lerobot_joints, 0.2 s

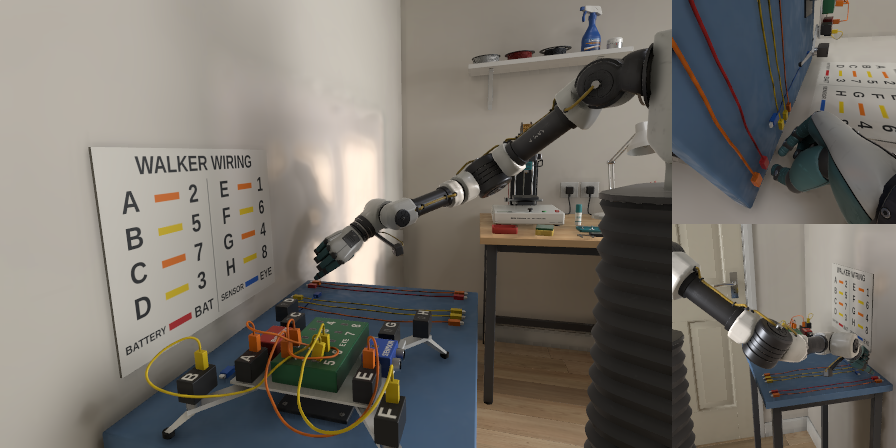R joints -4 54 77 54 -20 -60, 459 -646 38, 41 -62 -67, 83 55 0, 5, tips 15 33 124, 15 61 125, 6 43 74, -10 40 66, -22 40 59. Torso joints 370. Base. Camera 1012 151 324, -60 -78 -16, -79 61 -4
{"j1.pos": -4.3, "j2.pos": 54.2, "j3.pos": 77.4, "j4.pos": 54.2, "j5.pos": -19.6, "j6.pos": -59.9, "grip.pos": 5, "thumb_x.pos": 15.0, "thumb_y.pos": 32.6, "thumb_z.pos": 124.4, "index_x.pos": 15.4, "index_y.pos": 61.0, "index_z.pos": 125.3, "middle_x.pos": 6.1, "middle_y.pos": 43.4, "middle_z.pos": 74.1, "ring_x.pos": -9.8, "ring_y.pos": 40.1, "ring_z.pos": 66.4, "little_x.pos": -21.8, "little_y.pos": 39.6, "little_z.pos": 59.4, "t1.pos": 369.7, "forward.pos": 0.0, "left.pos": 0.0, "turn_left.pos": 0.0}

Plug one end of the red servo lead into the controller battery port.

{"j1.pos": 1.4, "j2.pos": 51.2, "j3.pos": 70.9, "j4.pos": 62.7, "j5.pos": -21.8, "j6.pos": -72.6, "grip.pos": 5, "thumb_x.pos": 15.0, "thumb_y.pos": 32.7, "thumb_z.pos": 124.4, "index_x.pos": 15.4, "index_y.pos": 61.7, "index_z.pos": 125.3, "middle_x.pos": 5.8, "middle_y.pos": 43.7, "middle_z.pos": 73.6, "ring_x.pos": -9.9, "ring_y.pos": 40.2, "ring_z.pos": 67.0, "little_x.pos": -21.6, "little_y.pos": 39.6, "little_z.pos": 59.5, "t1.pos": 369.7, "forward.pos": 0.1, "left.pos": -0.1, "turn_left.pos": 0.0}
